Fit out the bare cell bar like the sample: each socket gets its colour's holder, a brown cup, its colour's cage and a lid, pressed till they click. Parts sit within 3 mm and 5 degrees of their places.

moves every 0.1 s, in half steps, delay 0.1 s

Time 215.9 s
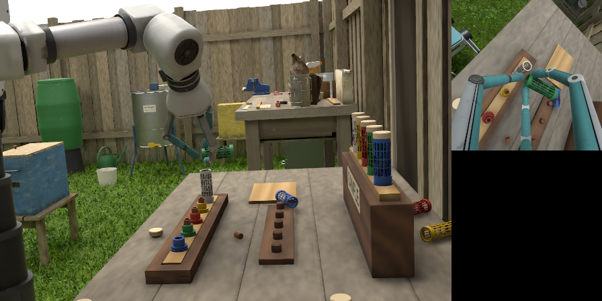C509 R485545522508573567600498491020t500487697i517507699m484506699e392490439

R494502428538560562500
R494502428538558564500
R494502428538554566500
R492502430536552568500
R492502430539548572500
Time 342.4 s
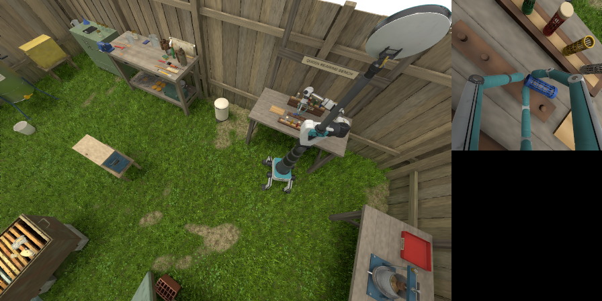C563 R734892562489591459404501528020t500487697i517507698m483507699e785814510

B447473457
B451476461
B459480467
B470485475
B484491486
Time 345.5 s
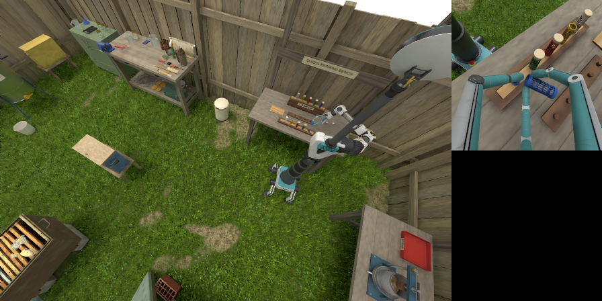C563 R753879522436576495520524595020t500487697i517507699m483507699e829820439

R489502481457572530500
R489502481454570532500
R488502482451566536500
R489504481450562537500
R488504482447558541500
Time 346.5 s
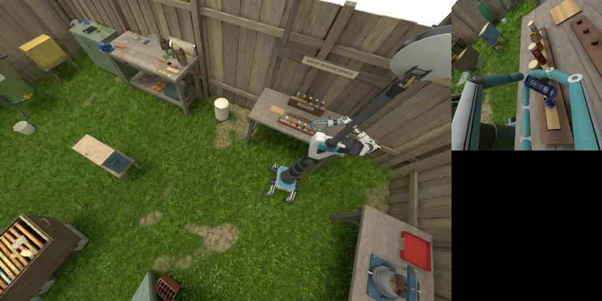C563 R747879517410540518543588520020t500487697i517507698m483507699e835827418

R489504488454530537500
R491502491465520528500
hold
R495498496
hold
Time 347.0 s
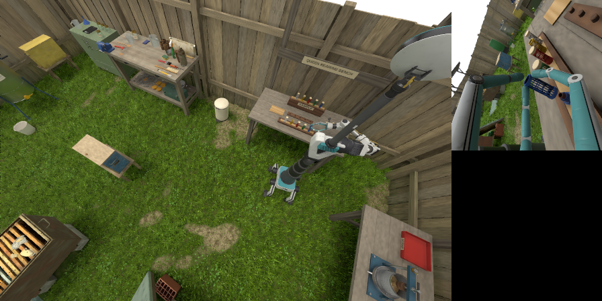C563 R746879516407528523527596494020t500487697i517507698m483507699e834829415

R496498497498500501500
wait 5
R499498498
hold
hold
R501506502
R502514504502500499500
R503524505
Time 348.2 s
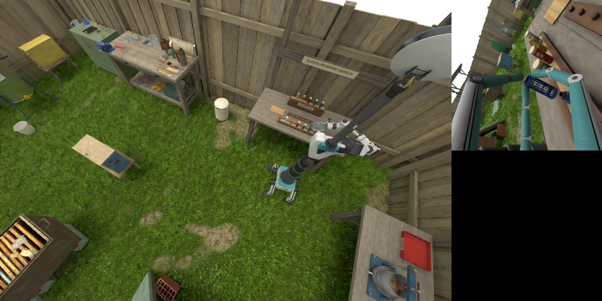C563 R746879516407527523527596493020t500487697i517507698m483507699e834829415

R505528504
R504526503
R505522502
R508514498
R513510495
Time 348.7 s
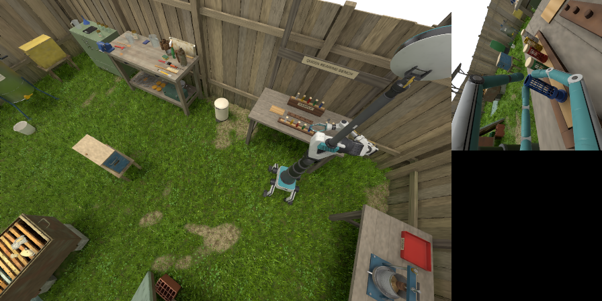C563 R747884517407527523527596494020t500487697i517507698m483507699e832832416

R517510493
R517512493
R511512496
R505512497
Rt500497501i496500499m504500499
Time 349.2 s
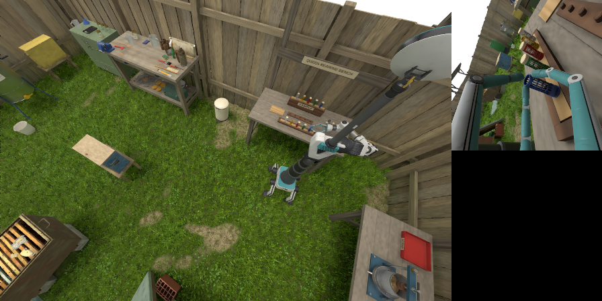C563 R751887516407527523527596494020t500487697i517507698m483507699e832832415

Rt500492501i501503500m499503500
R497500499t500489502i505506501m495505501
Rt500491501i505506501m495506501
hold
R497496499502500499500m499501500
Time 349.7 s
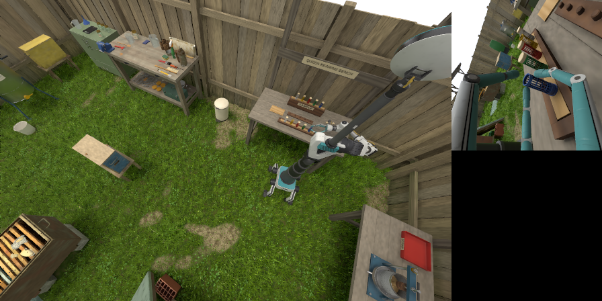C563 R751888516407528523527596494037t500475699i521512699m479513700e832833415

R497488499505498493500
R497480499511496483500
R495466498522490465500
R495460498531482449500t500502500i498498500m502498500
R494460501538474436500t500504500i496497500m504497500
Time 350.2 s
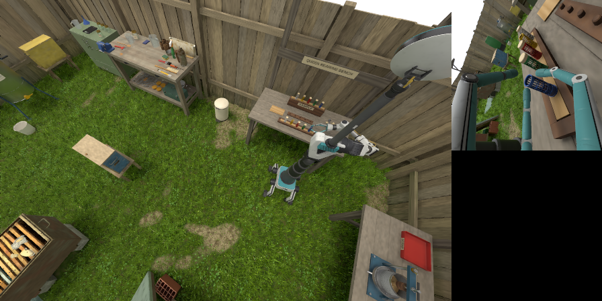C563 R751886516409536522537593501038t500475699i522513699m478513700e835828415

R492468502539468430500t500504500m504497500
R492474502540462428500t500504500i496498500m505498500
R490478503537458427500t500504500i496498500m505498500
R490482503533454427500t500504500i496498500m504498500e499458556
R490484503531450428500t500504500i496498500m504497500e491462567
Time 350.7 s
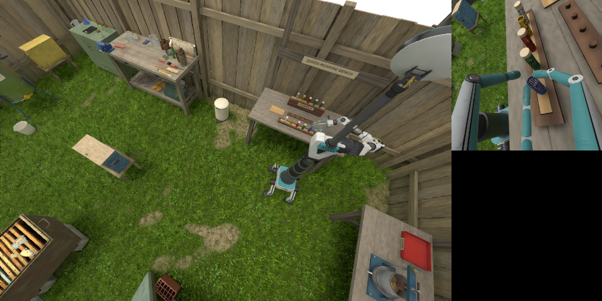C563 R751883516429569516569563535023t500481699i516509699m486509700e838818422

R489484504525446429500t500504500i496498500m504497500
R490484503520442429500t500504500i496498500m504497500
R489486504517440431500t500504500i496498500m504497500
R489488506511438432500t500504500i496498500m505498500
R489488504505436434500t500504500i496497500m505498500
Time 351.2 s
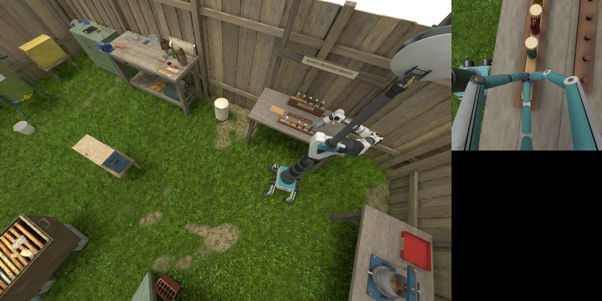C563 R752882516463593509569521569009t500488699i510506699m492504700e832812439

R489488504499436436500t500504500i496497500m505498500
R489490504496446447500t500504500i496497500m504498500
R492492502497458461500t500504500i495498500
R496494500498474476500t500505500
Rt500503499i495498498m505497498
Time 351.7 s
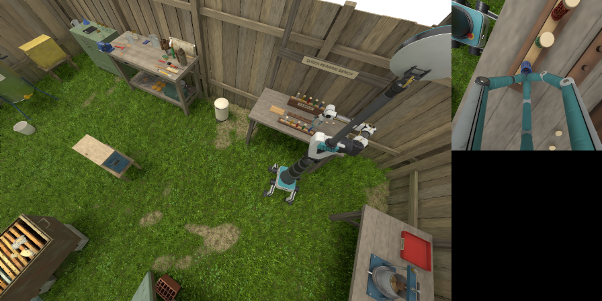C563 R752881516497600501543501590000t500493700i506503701m495503701e822807455

R499498498t500505498i492496497m508495497
Rt500505498i492495497
hold
hold
R487504498
R480510497
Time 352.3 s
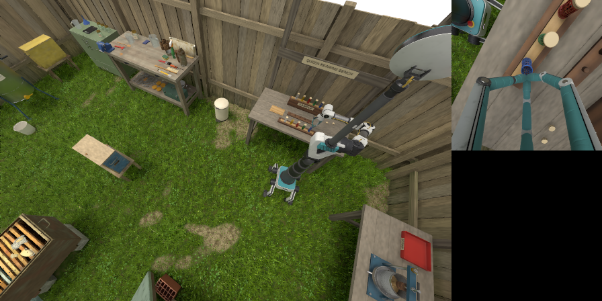C563 R752881516500600501540500592000t500494700i505502700m496503700e822807456

R479520495
R485528497
R492532498e496510500
R496534497
R500532496
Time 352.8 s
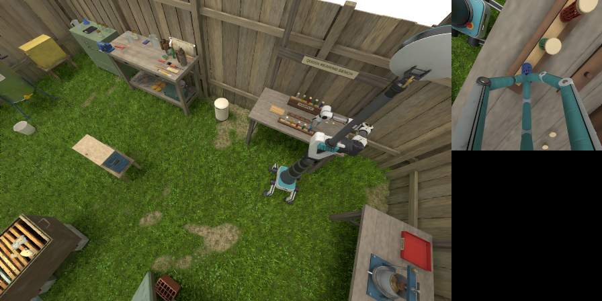C563 R750886516500600501540499592000t500494700i504502700m496502700e820809457

R501536493497500499500t500509497i489494495m512494495
Ri488494495m513494495
hold
R501532493
hold
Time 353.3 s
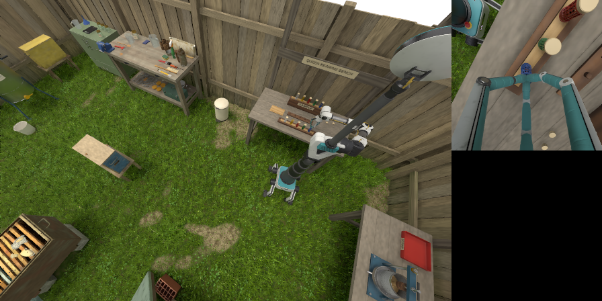C563 R750886517500600501539499592000t500495699i504502699m496501699e820809457

hold
R501512493t500507498i490495497m511495496
R501496493t500501499i497499499m503499498
R501494493t500493500i506504500m495504500
Rt500491500i508505500m492505500
R499494494t500491501i509505501m492505501
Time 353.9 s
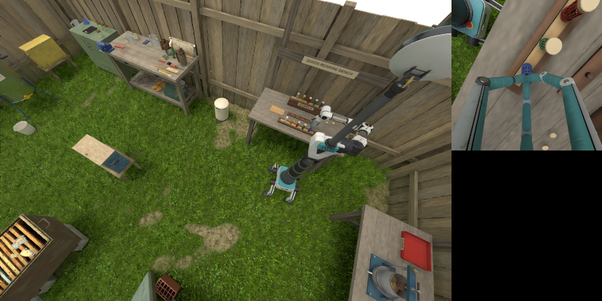C563 R750886516500600500539500592001t500493698i506503698m495503698e820809457

R498494496t500491502i508505502m492505502
R499490498t500492502i507505502m492505502
R505482502t500494501i508504502m490505502
R526472513500498500500t500493500i513507502m485508502
R554466527500494500500t500493500i509504500m492505500
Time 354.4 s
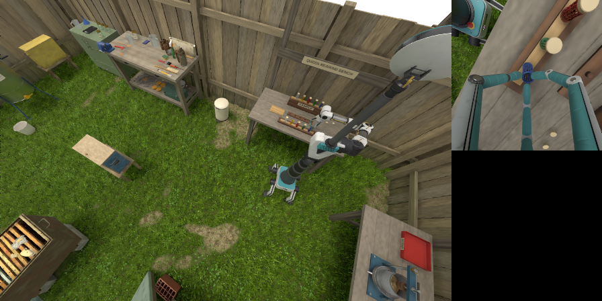C563 R751884516500600500539500592025t500481700i517510700m483510700e821808457

R590472547500488500500i503502499m497502499
R619482562500484500500m501499499
R638492572500482500500
R650498577502480499500e523476480
R650510577502480499500e516482487
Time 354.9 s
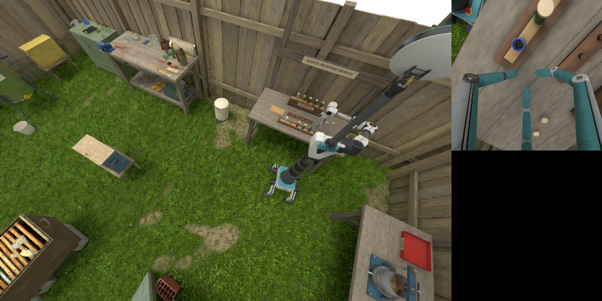C563 R770881526500600499531501595038t500475700i522513699m478513699e826803453

R647526577502480499500e505490497
R643546574502482499500
R638562572502482499500
R633570568502482499500
R624572564502484499500
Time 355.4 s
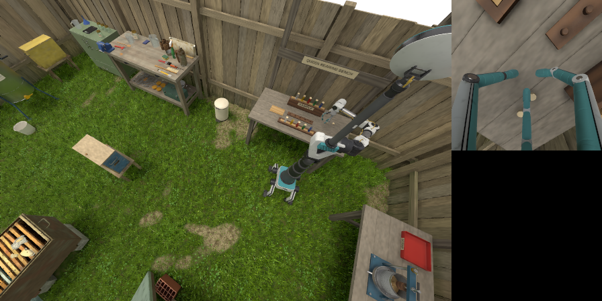C563 R799888541499600499519501598037t500475700i522513699m478513699e824804454

R603560551501486497500
R575544536501490497500
R541522521
R520510507
R505502502
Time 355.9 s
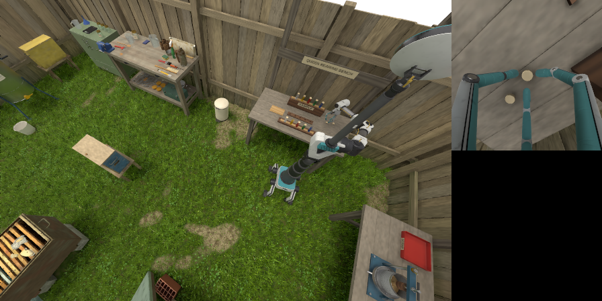C563 R816898550499600499512501599037t500475700i522513699m478513699e819807459

hold
hold
hold
R497510499
R497526499
R497542499
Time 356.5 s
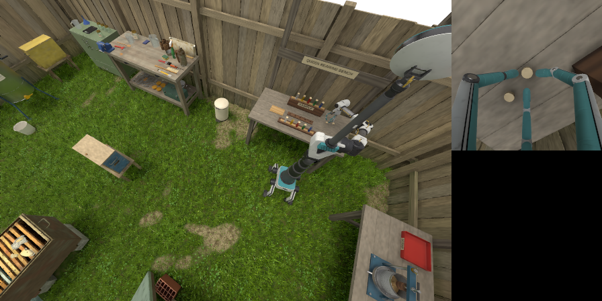C563 R817899550500600500511500599037t500475700i522513699m478513699e818808460

R497550499
R497544499
R497532499t500504500i498499500m502499500
R498516496502500499500t500506500i496498500m504498500
Rt500506500i496498500m504498500
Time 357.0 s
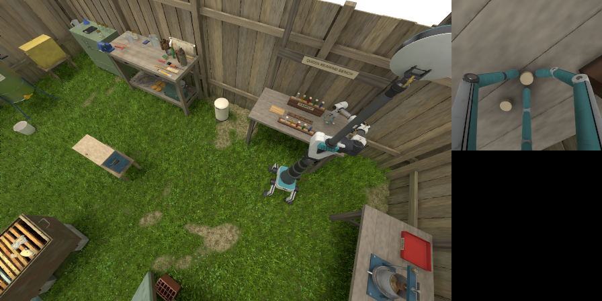C563 R817908550500600499511501599034t500478700i521512699m479512699e815812461

Rt500506500i496498500m504498500
Rt500506500i496497500m504498500
R497498499t500506499m504498500
Rt500508497i492495497m509494497
Rt500521491i474484488m526484488
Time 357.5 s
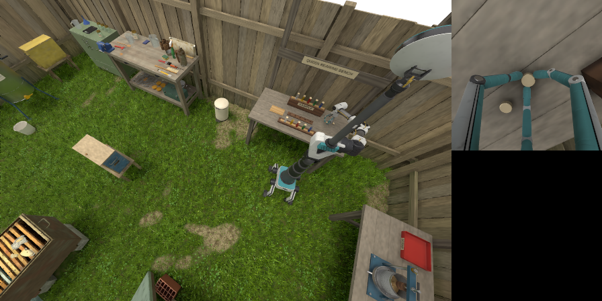C563 R817908550500600500511500599024t500485700i517511700m483510700e816812460

Rt500533484i458475477m542475477
Rt500535483i455473474m546474473
Ri454473473
R496490497t500531486m546475473
R492482498e502488504
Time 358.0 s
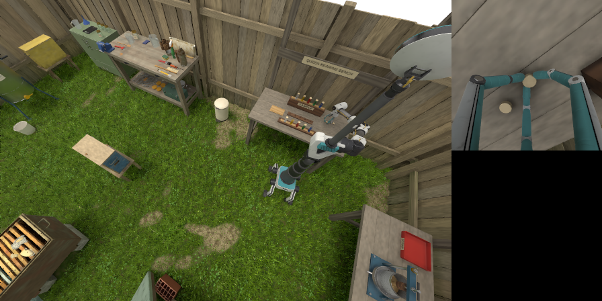C563 R817908550500600500511500599019t500490697i516511699m484509699e816812460

R470464496m547476473
R443446495
R407432492
R376424491
R356418492e496472514
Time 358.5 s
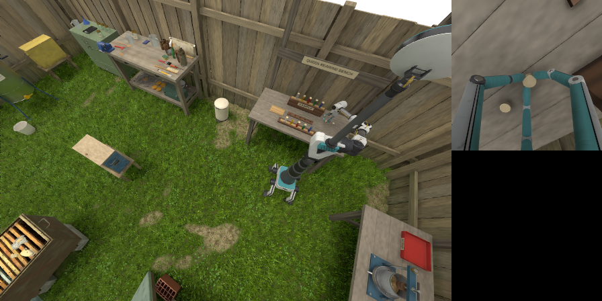C563 R808901550500600500511500599019t500490697i516511699m485509699e818808460

R347416491e486472524
R344416490t500530487i453473473m548477473e478470530
R343416488
R340426488
R338436488
